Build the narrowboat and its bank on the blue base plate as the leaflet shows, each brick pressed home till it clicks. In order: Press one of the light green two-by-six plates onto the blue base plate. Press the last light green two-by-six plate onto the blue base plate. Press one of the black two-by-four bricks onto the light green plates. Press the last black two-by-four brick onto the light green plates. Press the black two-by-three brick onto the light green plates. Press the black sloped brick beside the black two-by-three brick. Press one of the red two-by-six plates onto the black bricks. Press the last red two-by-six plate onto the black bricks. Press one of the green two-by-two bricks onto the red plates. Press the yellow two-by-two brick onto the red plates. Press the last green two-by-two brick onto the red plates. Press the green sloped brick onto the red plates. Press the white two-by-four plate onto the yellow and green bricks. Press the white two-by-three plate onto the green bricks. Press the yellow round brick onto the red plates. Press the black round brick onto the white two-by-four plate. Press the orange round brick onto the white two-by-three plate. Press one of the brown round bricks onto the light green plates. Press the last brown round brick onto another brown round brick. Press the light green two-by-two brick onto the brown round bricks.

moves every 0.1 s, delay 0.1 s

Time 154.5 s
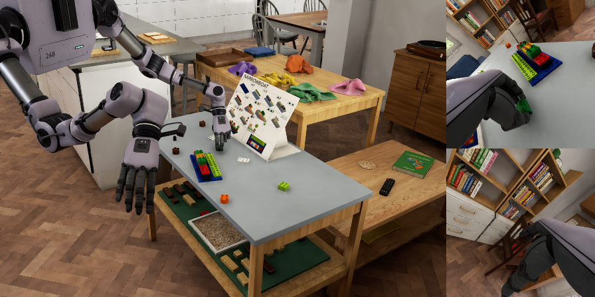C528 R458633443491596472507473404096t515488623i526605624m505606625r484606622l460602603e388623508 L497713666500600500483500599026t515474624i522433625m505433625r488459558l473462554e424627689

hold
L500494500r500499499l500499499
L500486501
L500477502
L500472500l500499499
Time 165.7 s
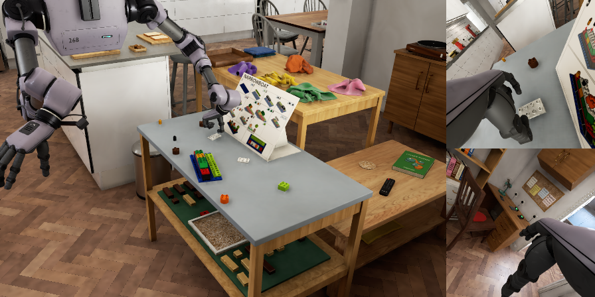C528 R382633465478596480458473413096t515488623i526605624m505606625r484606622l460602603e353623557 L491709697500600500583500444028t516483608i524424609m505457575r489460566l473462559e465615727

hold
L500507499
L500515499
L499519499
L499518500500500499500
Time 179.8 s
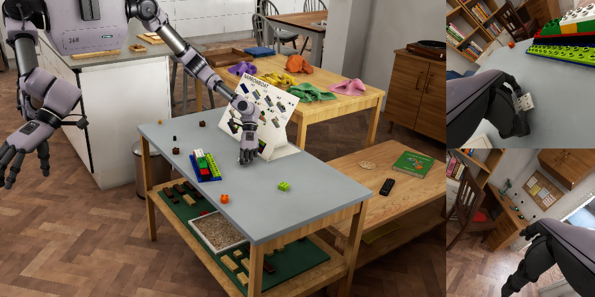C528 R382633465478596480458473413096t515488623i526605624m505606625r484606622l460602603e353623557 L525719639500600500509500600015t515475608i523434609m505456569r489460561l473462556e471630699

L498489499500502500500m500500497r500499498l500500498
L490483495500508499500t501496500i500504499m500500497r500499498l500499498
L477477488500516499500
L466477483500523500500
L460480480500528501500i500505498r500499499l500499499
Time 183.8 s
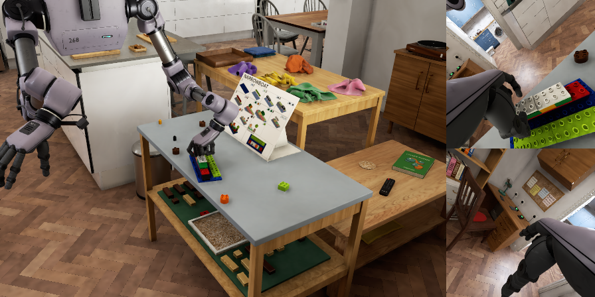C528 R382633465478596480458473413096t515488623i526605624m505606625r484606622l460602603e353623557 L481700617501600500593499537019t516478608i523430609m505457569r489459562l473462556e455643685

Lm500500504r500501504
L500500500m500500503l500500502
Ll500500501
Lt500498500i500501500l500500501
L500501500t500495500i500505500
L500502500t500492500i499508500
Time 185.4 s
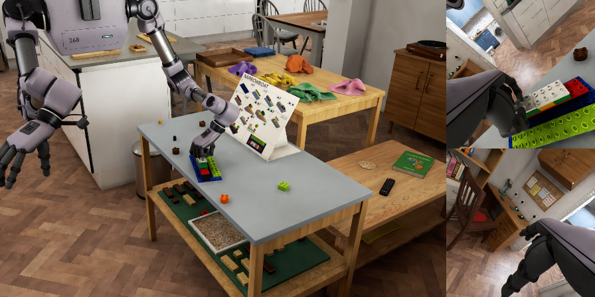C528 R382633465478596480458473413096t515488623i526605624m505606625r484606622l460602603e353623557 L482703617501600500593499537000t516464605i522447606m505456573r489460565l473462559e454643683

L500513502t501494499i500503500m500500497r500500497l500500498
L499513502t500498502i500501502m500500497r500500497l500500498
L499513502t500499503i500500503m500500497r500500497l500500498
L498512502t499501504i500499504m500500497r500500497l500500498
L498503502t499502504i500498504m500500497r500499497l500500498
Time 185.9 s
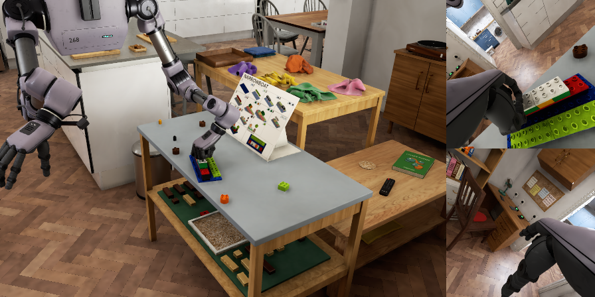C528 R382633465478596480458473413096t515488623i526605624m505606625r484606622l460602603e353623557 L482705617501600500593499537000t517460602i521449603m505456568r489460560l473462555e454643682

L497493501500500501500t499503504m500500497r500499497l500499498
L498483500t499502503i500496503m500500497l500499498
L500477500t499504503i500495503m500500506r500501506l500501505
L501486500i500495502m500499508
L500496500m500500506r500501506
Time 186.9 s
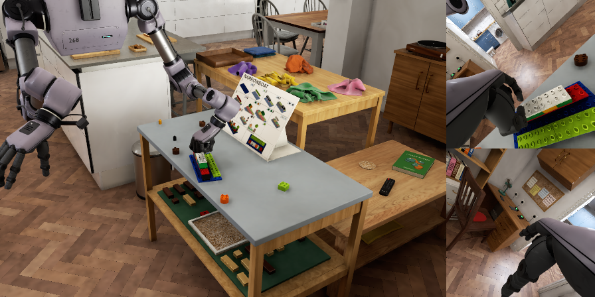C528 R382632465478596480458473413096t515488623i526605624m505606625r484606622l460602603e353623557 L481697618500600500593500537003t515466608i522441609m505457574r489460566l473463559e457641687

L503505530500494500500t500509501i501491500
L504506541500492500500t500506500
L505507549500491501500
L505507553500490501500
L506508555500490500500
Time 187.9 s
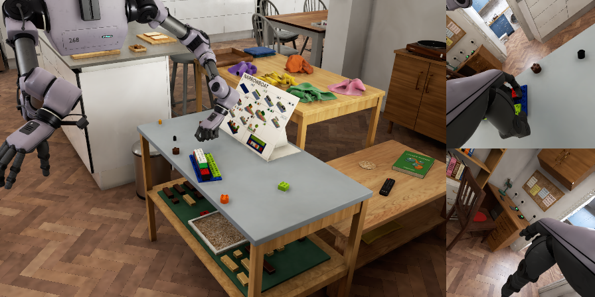C528 R382633465478596481458473413096t515488623i526605624m505606625r484606622l460602603e353623557 L486705661500600500579500561018t515476608i523431609m505456574r489460566l473463559e471608728

L499506500
L500502500500500500500
hold
hold
B499500502
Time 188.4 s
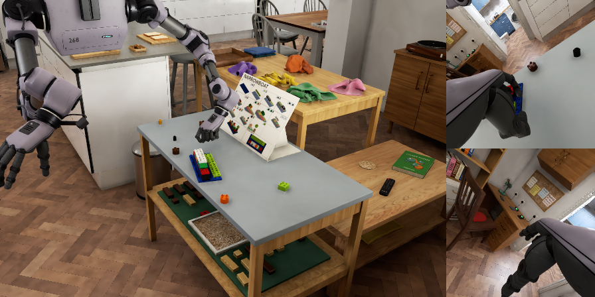C528 R382632465478596480458473413096t515488623i526605624m505606625r484606622l460602603e353623557 L486707662500600500579500562018t515476608i523431609m505456574r489460566l473463559e470610727

B494498510
B487494523
B478490537
B471487550
B465484561
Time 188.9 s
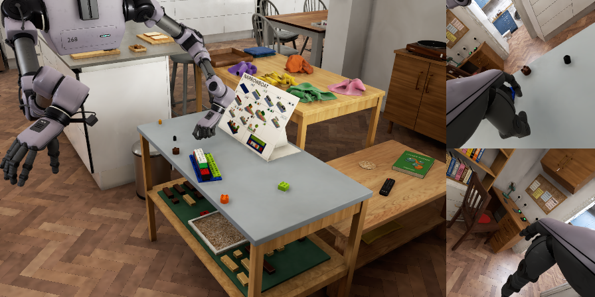C528 R391632471480596479465473410096t515488623i526605624m505606625r484606622l460602603e356623561 L478706675500600500573500568018t515476608i523431609m505456574r489460566l473463559e454610743

B462482566
B460481571
B460481571
B460481571
B464483564
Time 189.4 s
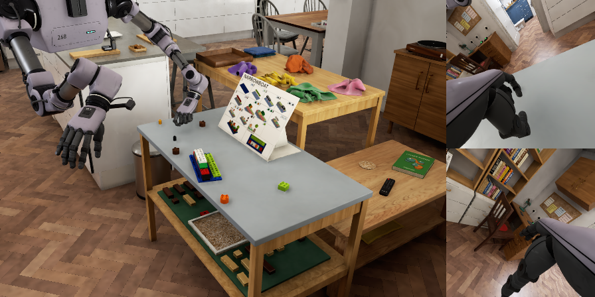C528 R417632495486596474490473404096t515488623i526605624m505606625r484606622l460602603e359623572 L448706715500600500553500585018t515476608i523431609m505456574r489460566l473463559e405610774

B469485556
B474488546
B481492533
B489496519
hold
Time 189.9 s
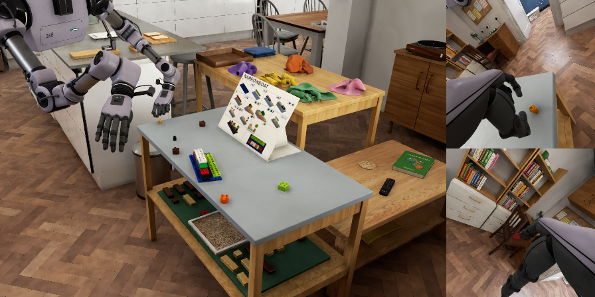C528 R430633514491596472507473404096t515488623i526605624m505606625r484606622l460602603e360623579 L421707736500600500537500593018t515476608i523431609m505456574r489460566l473463559e374610785

hold
hold
hold
hold
L501508498t501497500i500502500
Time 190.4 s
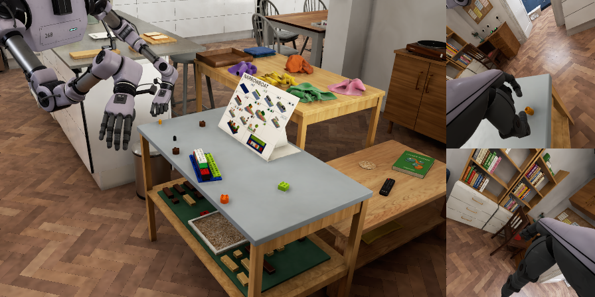C528 R431633514491596472507473404096t515488623i526605624m505606625r484606622l460602603e360623579 L421707737500600500537500593018t515476608i523431609m505456574r489460566l473463559e375610785

L502515497t500495500i499505500
L502519496
L501518499i500505500
L500513500t500499500i499505500
L500508500t500499500
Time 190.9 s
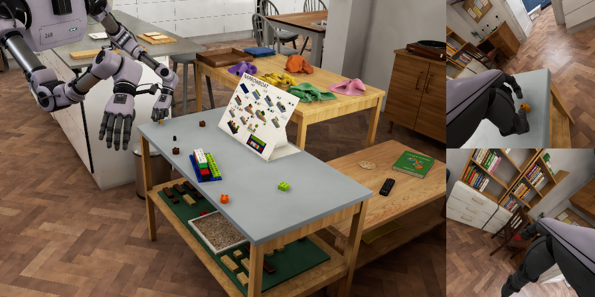C528 R431632514491596472508473404096t515488623i526605624m505606625r484606622l460602603e360623579 L422715736500600500537500593010t515471608i522437609m505456574r489460566l473463559e371621778

Lt500498500i499505500
Lt500497500i499505500
Lt500496500i499505500
Lt500499499i500501499
Lt501496498i500504497m500500498r500500498l500500499
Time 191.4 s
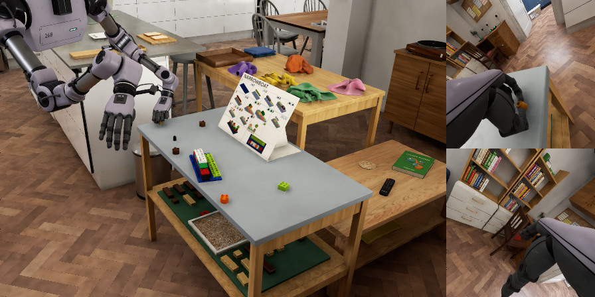C528 R431632514491596472508473404096t515488623i526605624m505606625r484606622l460602603e360623579 L422716736500600500537500593005t515469609i522443610m505456574r489460566l473463559e371621777

Lt502492496i500507495m500500497r500500497l500500497
Lt502491496i500508495m500500497r500500497
Lt501490496i499509495m500500497r500500497l500500497
Lt501491497m500500497r500500497l500500498
Lm500500497r500500497l500500498
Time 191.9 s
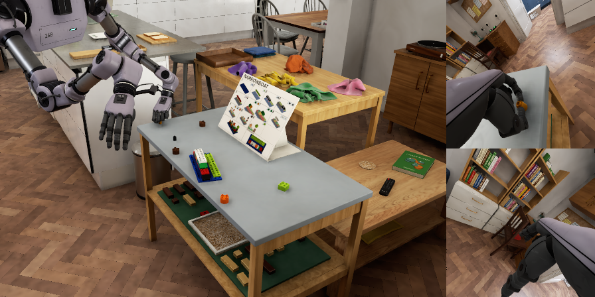C528 R431632514491596472508473404096t515488623i526605624m505606625r484606622l460602603e360623579 L422716736500600500537500593003t515468607i522443609m505456570r489460562l473463556e371621777

Li499510495m500500497r500500497l500500498
hold
Lm500500497r500499497l500499498
hold
Lm500500497
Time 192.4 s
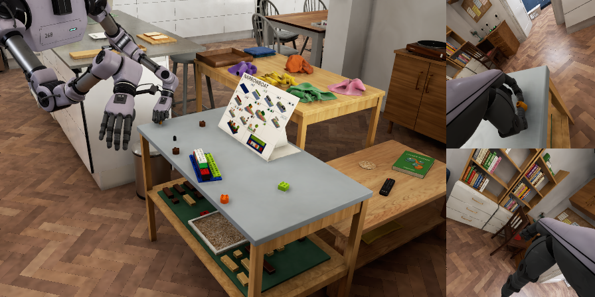C528 R431632514491596472508473404096t515488623i526605624m505606625r484606622l460602603e360623579 L422716736500600500537500593003t514468608i522443610m505456566r488459557l473462553e371621777

L500495500497500501500t503491496m500499498r500499499l500499499
L502490499495501502500
L508483494497502502500
L512478486499504501500m500499499r500499499l500499499
L513479483500504500500
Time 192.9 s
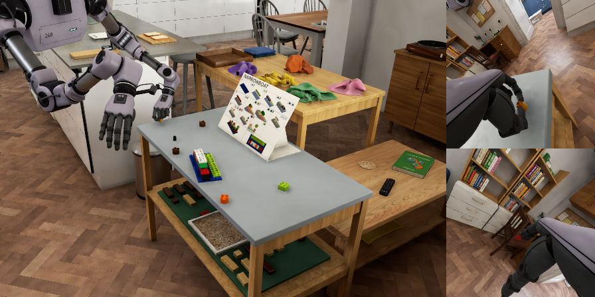C528 R431633515491596472508473404096t515488623i526605624m505606625r484606622l460602603e360623579 L424710733498600495539505592004t515468608i522443610m505455563r488458556l472461552e375618779

L513482485500504500500
L510487489
L506492493499502500500
L502497496
hold
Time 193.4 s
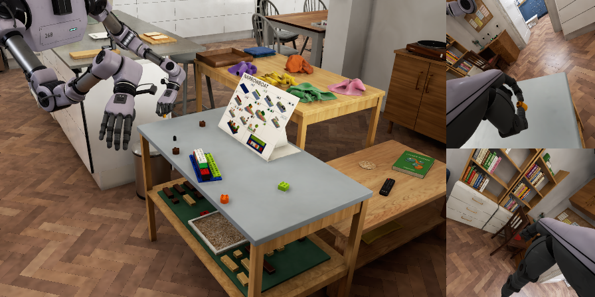C528 R431632514491596472508473404096t515488623i526605624m505606625r484606622l460602603e360623579 L429703727498600495544505590004t515468608i522443610m505455563r488457555l472460551e378619778

L500500500
hold
B501500499
B507497494
B519492485
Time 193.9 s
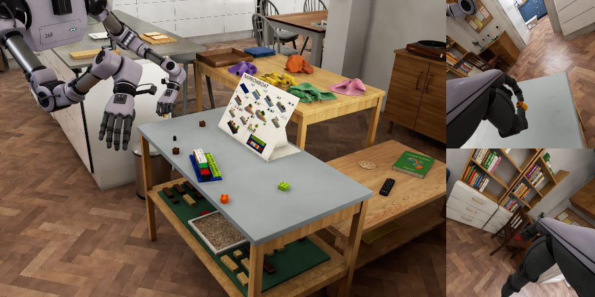C528 R430633513491596472507473404096t515488623i526605624m505606625r484606622l460602603e360623578 L430703726498600495545506589004t515468608i522443610m505455563r488457555l472460551e380619777

B532486474
B543480465
B550477459
B554475456
B553475456
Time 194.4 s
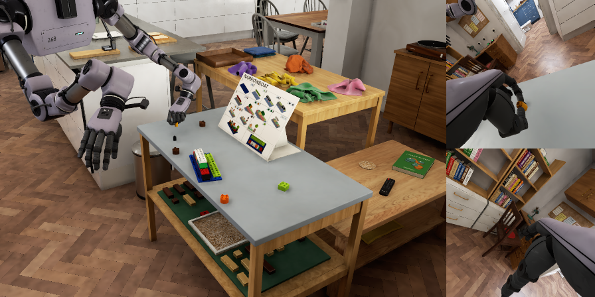C528 R424632479488596473494473404096t515488623i526605624m505606625r484606622l460602603e362623554 L452703690497600495556506583004t515468608i522443610m505455563r488457555l472460551e408619748

B550477458
B543480464
B533485472
B521491483
B508496493
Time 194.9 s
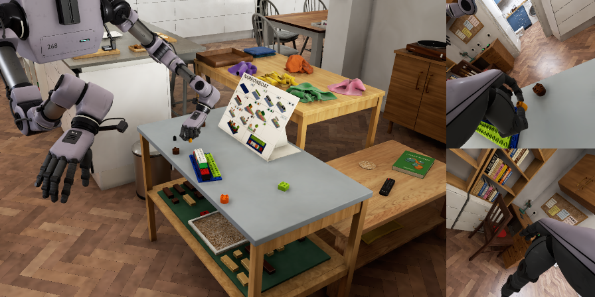C528 R413632449485596475482473405096t515488623i526605624m505606625r484606622l460602603e362623531 L467703655496600495566506575004t515468608i522443610m505455563r488457555l472460551e431619718

hold
hold
hold
hold
hold
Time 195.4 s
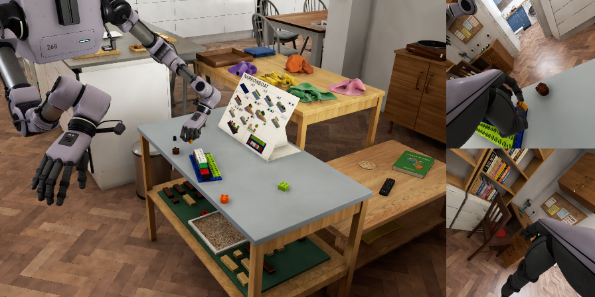C528 R413632450484596475482473405096t515488623i526605624m505606625r484606622l460602603e361623531 L467703655497600495566506575004t515468608i522443610m505455563r488457555l472460551e431619718

hold
L503497495500501500500
L506495488500503500500
L511499478500504500500
L513506472500505500500
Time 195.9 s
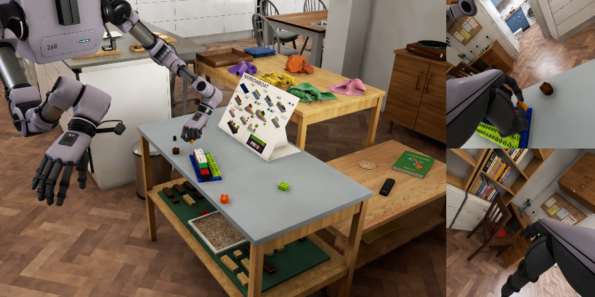C528 R413633450484596475482473405096t515488623i526605624m505606625r484606622l460602603e361623531 L470702650496600496569506573004t515468608i522443610m505455563r488457555l472460551e432624712

L509509478500504500500
L504509491501502500500
L501506499
L500503499
hold
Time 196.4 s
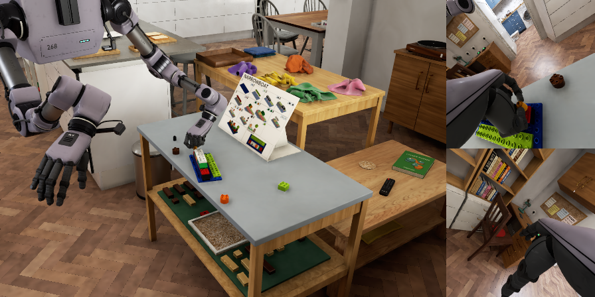C528 R413632450484596475482473405096t515488623i526605624m505606625r484606622l460602603e361623531 L472706644496600496571506570004t515468608i522443610m505455563r488457555l472460551e431632702

L501501500
hold
hold
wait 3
L499500501
hold
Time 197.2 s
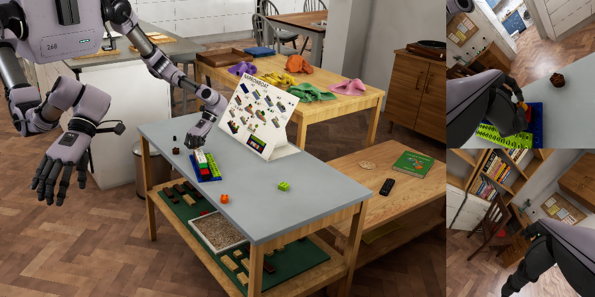C528 R413632449484596475482473405096t515488623i526605624m505606625r484606622l460602603e361623531 L472706644496600496571505570004t515468608i522443610m505455563r488457555l472460551e431632702

Lt502491497i499510493
hold
hold
L500502499
L500503499
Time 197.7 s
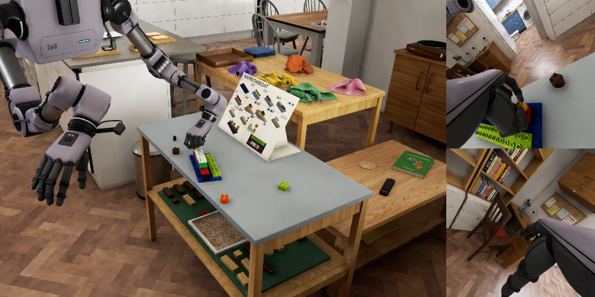C528 R413633450484596475482473405096t515488623i526605624m505606625r484606622l460602603e361623531 L472706644496600496571505570004t515468608i522443609m505455563r488457555l472460551e431632702

L500503499
L501503500
L500503500
L500503500
L500503500
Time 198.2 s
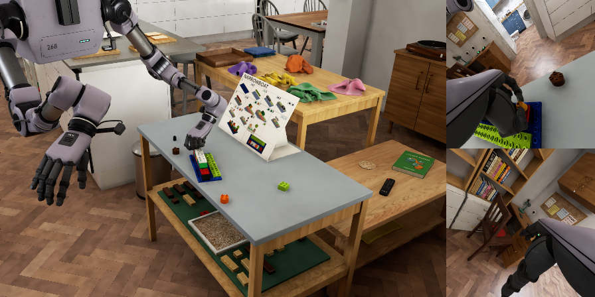C528 R413632450484596475482473405096t515488623i526605624m505606625r484606622l460602603e361623531 L472708644496600496571505570004t515468608i522443609m505455563r488457555l472460551e430633700

hold
hold
hold
L500502500
L500504500
L500505501
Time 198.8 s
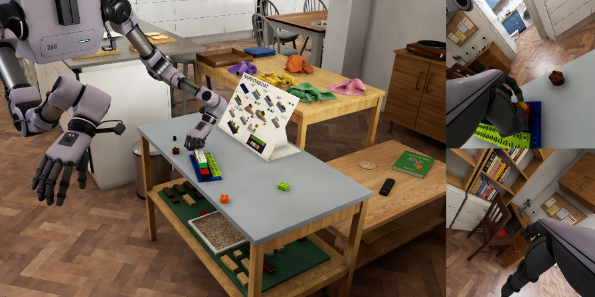C528 R413633450484596475482473405096t515488623i526605624m505606625r484606622l460602603e361623531 L472708644496600496571506570004t515468608i522443609m505455563r488457555l472460551e430633700

L500506501
hold
hold
hold
L499503500502501498500t501496499i499505498
L499502500504501496500t500500501i500501500
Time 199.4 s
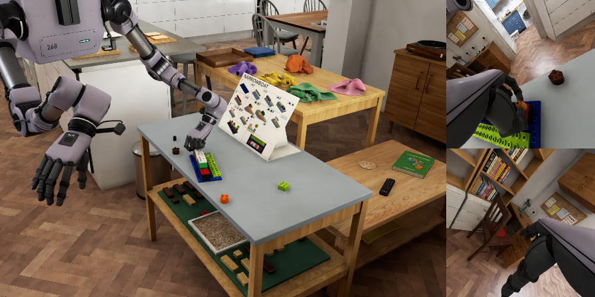C528 R413633450484596475482473405096t515488623i526605624m505606625r484606622l460602603e361623531 L472709644496600497572505570004t515468607i522443608m505455563r488457555l472460551e430634699

L499501500503500497500t500501500i500499500
L499499499
L499493499t500501499i500498500
L499486501
L494479511500504500500t500505501i500495500m500500501r500500501
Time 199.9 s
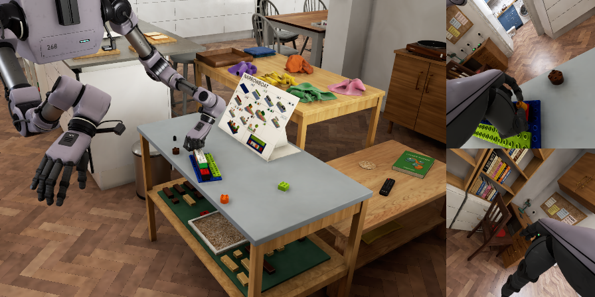C528 R413632449484596475482473405096t515488623i526605624m505606625r484606622l460602603e361623531 L472707644500600500572500569007t515470607i522441608m505455563r488457555l472460551e429632702

L487477523500510500500t501507501i501491501m500501505r500502505l500501504
L479486535500516500500t501505501i501492501m500501506r500502507
L473495544500521501500m500500506r500502506l500501505
L469501548500523501500m500500506r500501505l500501504
L470503548500522500500i500499500m500501505r500500504l500501504
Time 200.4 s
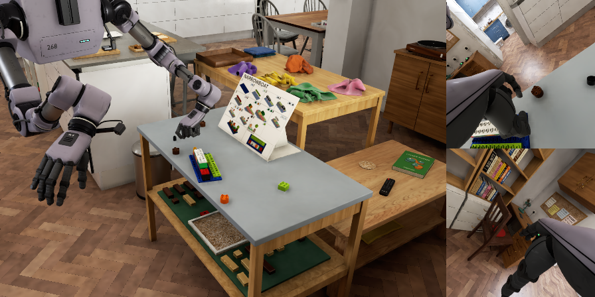C528 R413632450484596476482473405096t515488623i526605624m505606625r484606622l460602603e361623531 L461699661500600500588500547017t516476608i523432609m505455569r489460563l473461556e430616720

L471504548500522500500
L473505545500521501500
L476509538500518501500m500500501
L482512530500514501500
L488513519501509500500
